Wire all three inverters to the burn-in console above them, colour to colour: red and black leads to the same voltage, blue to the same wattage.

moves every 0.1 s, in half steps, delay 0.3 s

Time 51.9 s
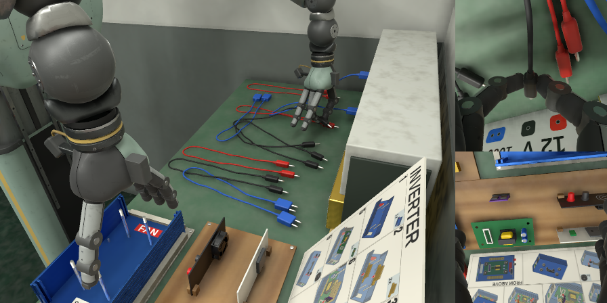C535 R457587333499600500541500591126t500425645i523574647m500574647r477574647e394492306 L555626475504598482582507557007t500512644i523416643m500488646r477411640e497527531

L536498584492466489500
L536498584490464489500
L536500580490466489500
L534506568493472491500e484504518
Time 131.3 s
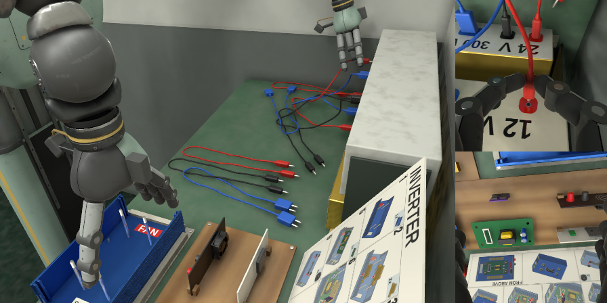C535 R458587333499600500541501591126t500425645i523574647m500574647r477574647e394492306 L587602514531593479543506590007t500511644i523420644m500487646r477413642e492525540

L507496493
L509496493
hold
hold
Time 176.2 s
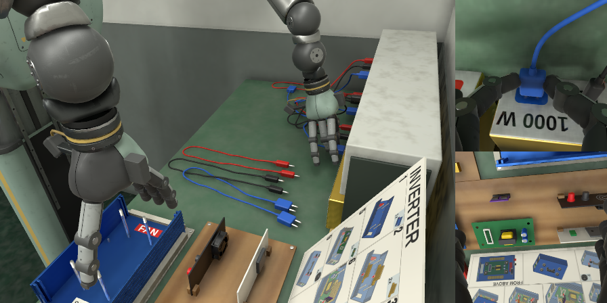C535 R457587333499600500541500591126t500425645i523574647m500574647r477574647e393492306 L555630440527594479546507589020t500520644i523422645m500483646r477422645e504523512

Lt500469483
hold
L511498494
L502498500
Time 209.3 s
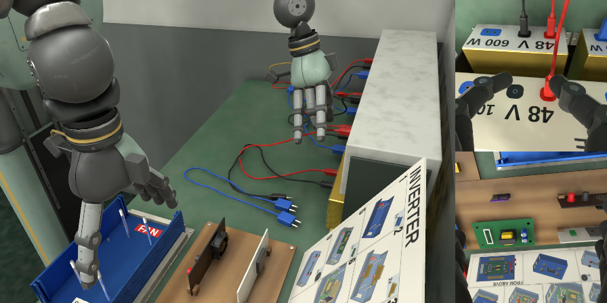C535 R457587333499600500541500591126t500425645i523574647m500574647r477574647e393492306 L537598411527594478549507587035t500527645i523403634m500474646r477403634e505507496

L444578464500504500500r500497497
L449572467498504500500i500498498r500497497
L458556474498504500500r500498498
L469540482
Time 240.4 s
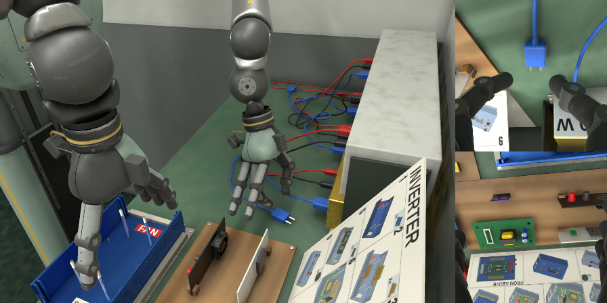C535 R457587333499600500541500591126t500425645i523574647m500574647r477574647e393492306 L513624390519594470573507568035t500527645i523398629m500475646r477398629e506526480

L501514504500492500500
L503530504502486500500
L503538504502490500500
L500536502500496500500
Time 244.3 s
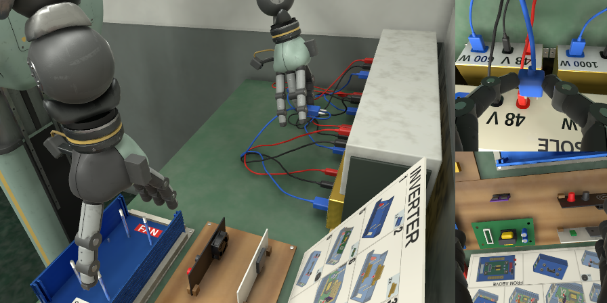C535 R457587333499600500541500591126t500425645i523574647m500574647r477574647e393492306 L537593432527594478548507588020t500519644i523417643m500482646r477414642e501510520

L544530508i500503501r500504502e508516485
L527526494
L513516492
hold
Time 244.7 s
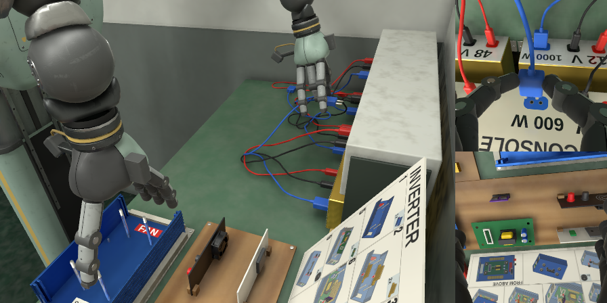C535 R457586333499600500541500591126t500425645i523574647m500574647r477574647e393492306 L550598443527594478548507588020t500519645i523420644m500482646r477419644e500513524

Lr500501500
hold
hold
Lr500502501
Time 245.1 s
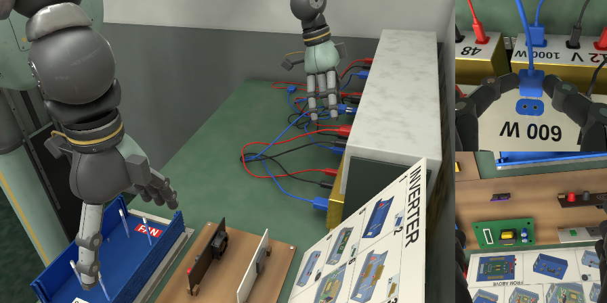C535 R457587333499600500541500591126t500425645i523574647m500574647r477574647e393492306 L552601442527594478548507588020t500519645i523423645m500482646r477420644e501514522

hold
L498498498
hold
hold
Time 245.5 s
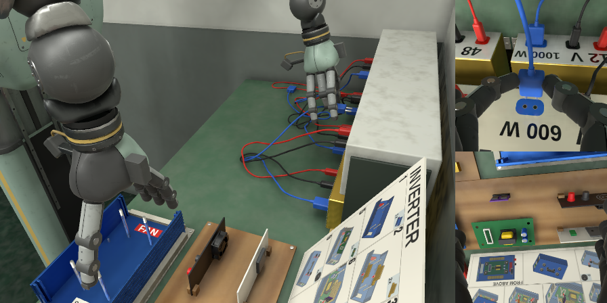C535 R458587333499600500541500591126t500425645i523574647m500574647r477574647e393492306 L552601442527594478548507588020t500519645i523423645m500482646r477422645e501514522

hold
L509498495
L521498489
L521498489
L513498494
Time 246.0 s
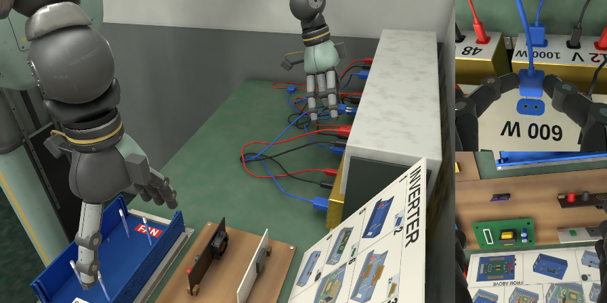C535 R457587333499600500541500591126t500425645i523574647m500574647r477574647e393492306 L553601441527594478548507588020t500519645i523423645m500482646r477423646e501514521

L508498497
L508498497
L506498497
L504496497
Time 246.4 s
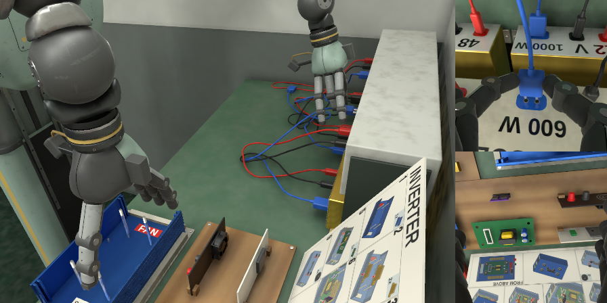C535 R458587333499600500541500591126t500425645i523574647m500574647r477574647e393492306 L557601439527594478548507588020t500519645i523423645m500482646r477423646e502514518

hold
L502498500t500480492m500530486
Lt500477490m500534482
Lt500474487m500538478
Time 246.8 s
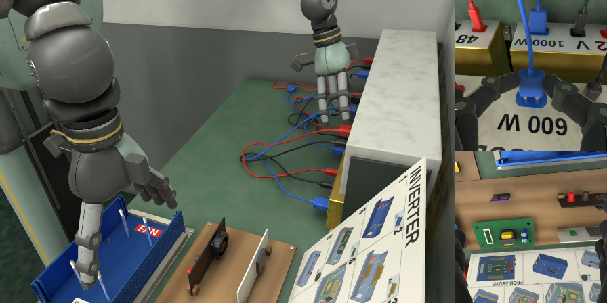C535 R457587333499600500541500591126t500425645i523574647m500574647r477574647e393492306 L558601439527594478547507588020t500519644i523423645m500482646r477423646e503514517

L502498500t500469483m500544471
L507500495t500467481m500547467
L515500492
L523500489t500468482m500548467
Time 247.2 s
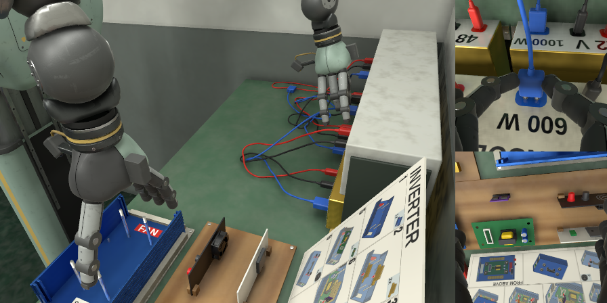C535 R457587333499600500541500591126t500425645i523574647m500574647r477574647e393492306 L558601439527594478548507588019t500519644i523423645m500482646r477423646e503514517

L524502486
L522500487
hold
hold
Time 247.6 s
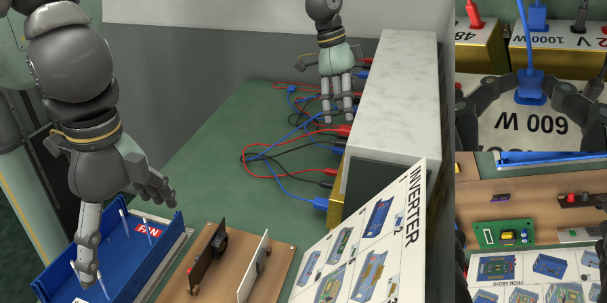C535 R457586333499600500541500591126t500425645i523574647m500574647r477574647e394492306 L560601438526594479548506588019t500518644i523423645m500482646r477423646e504515514

hold
L502500498
L492500503
L490500503
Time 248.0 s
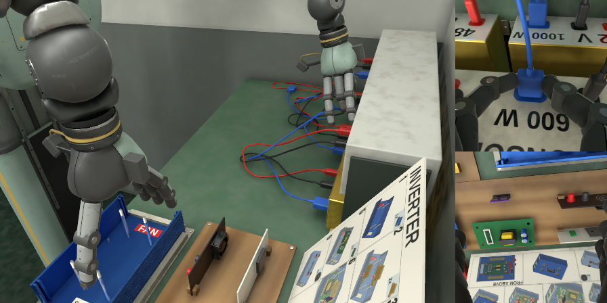C535 R457586333499600500541500591126t500425645i523574647m500574647r477574647e394492306 L561601438526594479547507588019t500518644i523423645m500481646r477423646e504515513

hold
hold
Lt500475488m500539478
Lt500491497m500515495
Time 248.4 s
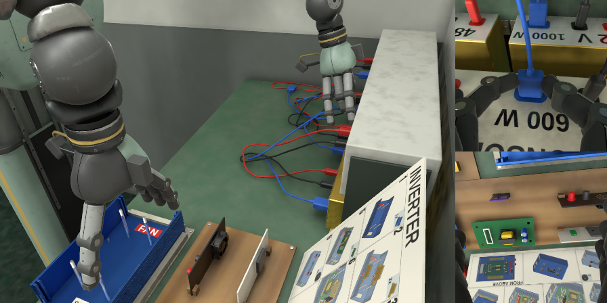C535 R458587333499600500541500591126t500425645i523574647m500574647r477574647e394492306 L560601438527594478547507588019t500518644i523423645m500482646r477423646e503515515

Lt500501500m500500501
Lm500499500
Lt500500499
Lm500500499
Lt500502499m500498499
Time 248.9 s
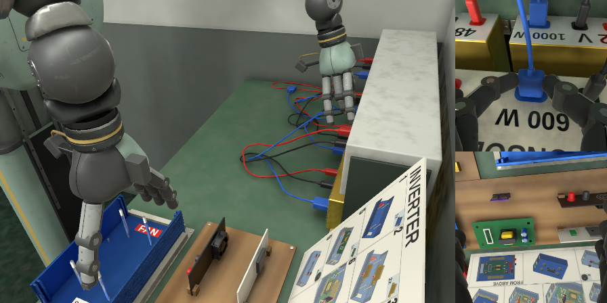C535 R457587333499600500541500591126t500425645i523574647m500574647r477574647e393492306 L560601438527594478547507588023t500520644i523423645m500480647r477423646e503515516

Lt500505500i500492496m500495500r500492496
Lt500507501i500486492m500494500r500486492
Lt500505501i500486492m500497500r500481488
L496494503i500487492m500499500r500485490
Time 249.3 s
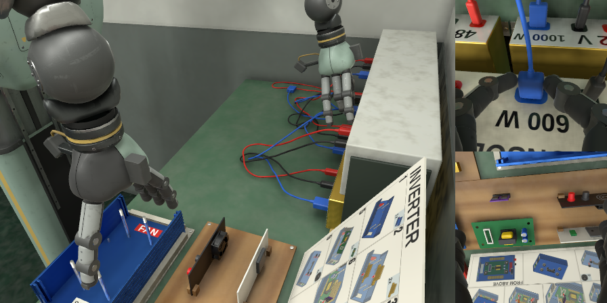C535 R457587333499600500541500591126t500425645i523574647m500574647r477574647e393492306 L560601438527594478548507588026t500522644i523422645m500478646r477423645e503515516

L489476506i500490493r500489492
L482456515i500491494r500493494
L475458534500492500500i500493494r500495496
L470472557500482500500e481486549
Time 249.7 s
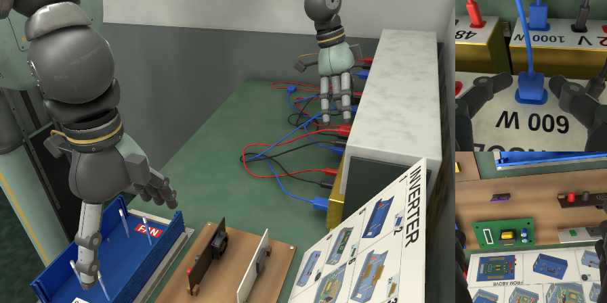C535 R457587333499600500541500591126t500425645i523574647m500574647r477574647e393492306 L559600438527594478548507588035t500527645i523406636m500474646r477404634e503514517

L467486581500474500500e473492565
L466496598500468500500e468502571
L463502604500466500500e462508574
L464502604500466500500
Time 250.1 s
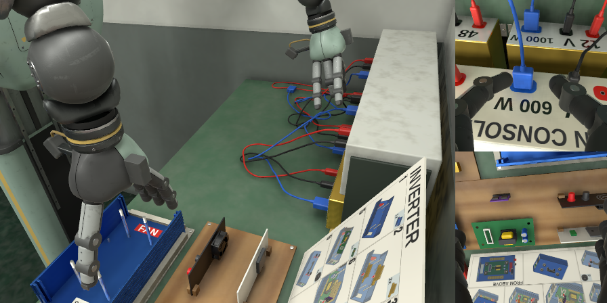C535 R457587333499600500541500591126t500425645i523574647m500574647r477574647e393492306 L554593447529594481540507592035t500527645i523399630m500474646r477397629e498511528

L465504604500464500500
L466504600500466500500
L473508593502464502500
L479510582502464502500
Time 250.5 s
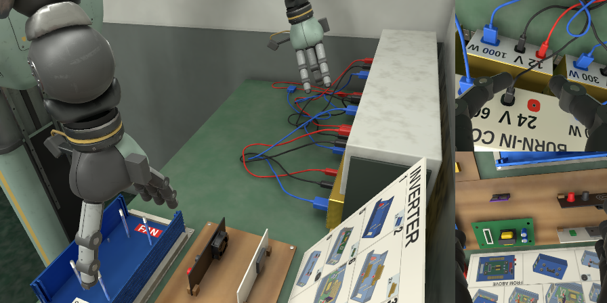C535 R457587333499600500541500591126t500425645i523574647m500574647r477574647e393492306 L547593470533594488515507599035t500527645i523398629m500474646r477397629e489514545

L486514571500464500500
L492518568500464500500
L493518566500464500500
L493518566502464500500
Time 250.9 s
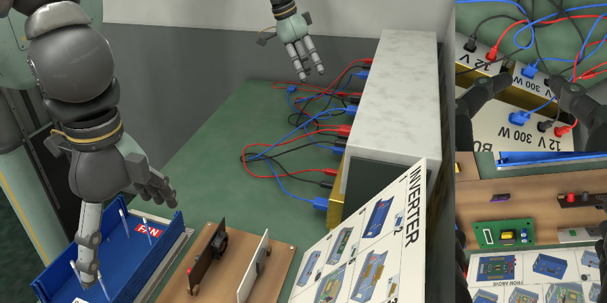C535 R457587333499600500541500591126t500425645i523574647m500574647r477574647e394492306 L542596489535594498488507599035t500527645i523398629m500475646r477397629e480517554

L491520566502464500500
L493518566500464500500
L491518566500462500500
L493518564500464500500
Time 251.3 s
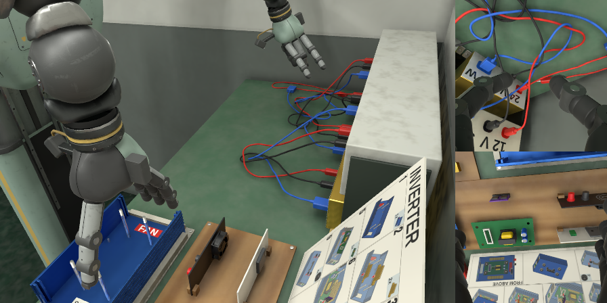C535 R457587333499600500541500591126t500425645i523574647m500574647r477574647e394492306 L541600504534594507462507592035t500527645i523398629m500475646r477397629e476519559

L495520563500464500500
L494522559500464500500
L496530555500466500500
L500542557500468500500
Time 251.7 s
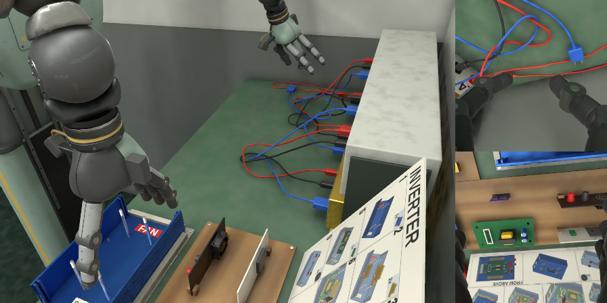C535 R457587333499600500541500591126t500425645i523574647m500574647r477574647e394492306 L540605519531594516438507578035t500527645i523398629m500475646r477397629e472521562

L505558552502474500500
L509566545502478500500e518506487
L509556531500482500500e520502487
L505538521500486498500
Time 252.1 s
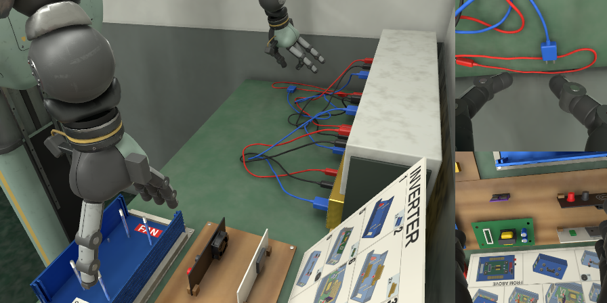C535 R457587333499600500541500591126t500425645i523574647m500574647r477574647e394492306 L540613531525594523420507560035t500527645i523398629m500475646r477397629e471523562

L501520510
hold
hold
hold
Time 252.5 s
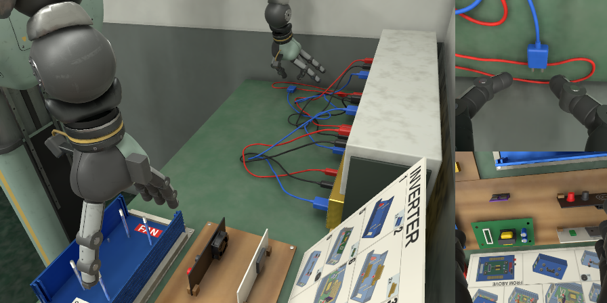C535 R458587333499600500541501591126t500425645i523574647m500574647r477574647e394492306 L541624538522594527414506550035t500527645i523398629m500475646r477397629e474524560

hold
L498498500
L496506503
L496520503500498500500
L496532503
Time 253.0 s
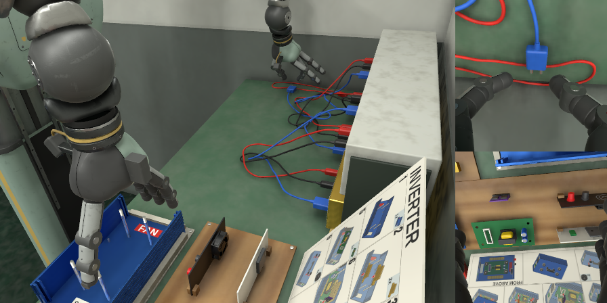C535 R458587333499600500541500591126t500425645i523574647m500574647r477574647e394492306 L542625538523594527414507550035t500527645i523398629m500475646r477397629e474524560

L498536502
L496534503
L496524501
L496516501
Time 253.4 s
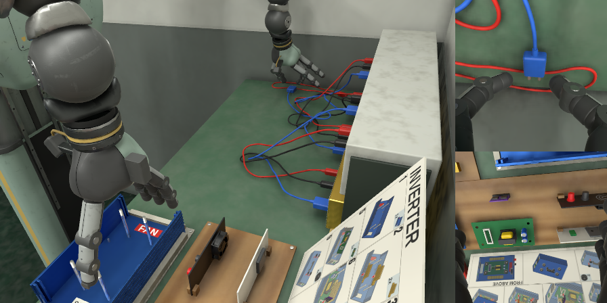C535 R457587333499600500541500591126t500425645i523574647m500574647r477574647e394492306 L541630539522594527413506549035t500527645i523398629m500475646r477397629e476525559

L498504498
hold
hold
Lt500499500m500501500
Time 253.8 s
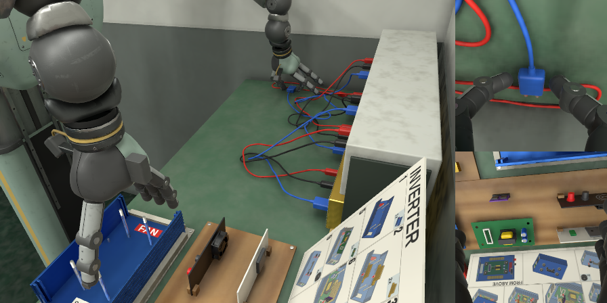C535 R457587333499600500541500591126t500425645i523574647m500574647r477574647e394492306 L541635539522594527413506549035t500527644i523398629m500475646r477397629e477526558

Lt500496500m500504500
hold
Lm500504500
Lt500496500m500504500
Lt500496500m500504500
Lm500504500
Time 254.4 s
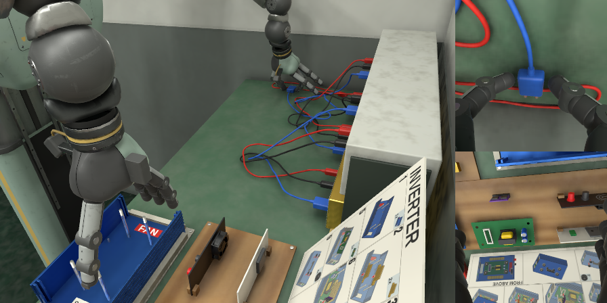C535 R457587333499600500541500591126t500425645i523574647m500574647r477574647e394492306 L541635539522594527413506549030t500525644i523398629m500478646r477397629e477526558

Lt500495499i500500501m500508498
Lt500482493i500502502m500527487r500504503
Lt500470485i500506505m500542473r500506505
Lt500468483i500506505m500543471r500506505
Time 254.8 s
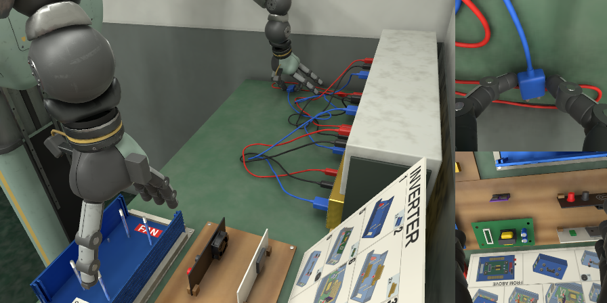C535 R457587333499600500541500591126t500425645i523574647m500574647r477574647e394492306 L541635539522594527413506549026t500523645i523398629m500480647r477397629e477526558

Lt500474488i500506505m500537479r500506505
L498496500t500481493i500506505m500530486r500506505
Lt500486495i500507505m500523490r500507505
Li500507504r500507504
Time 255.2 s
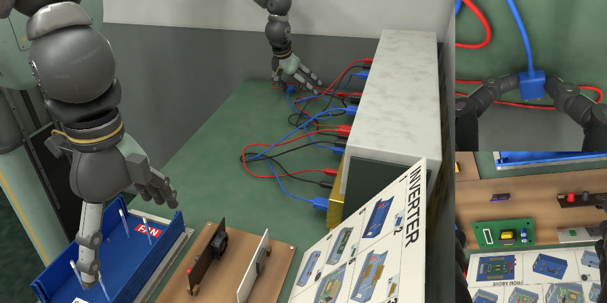C535 R458587333499600500541501591126t500425645i523574647m500574647r477574647e394492306 L541635539522594527413506549020t500520643i523403633m500483645r477403634e477526558

Li500507504r500506504
L498494500t500486495i500507504r500506504
L498480498i500507504r500507504
L495462495i500507504r500503502
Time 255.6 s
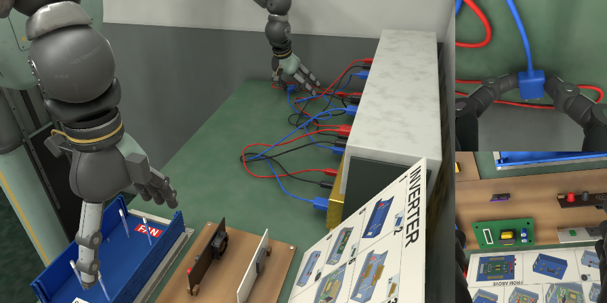C535 R457587333499600500541501591126t500425645i523574647m500574647r477574647e394492306 L541635539522594527413506549021t500521644i523411639m500482646r477412640e477526558

L483444480500508500500i500506503
L473436464500516500500i500505502r500500499
L464444449500522500500t500484494m500527487r500499499
L463456443500524500500t500480492m500531484r500500499
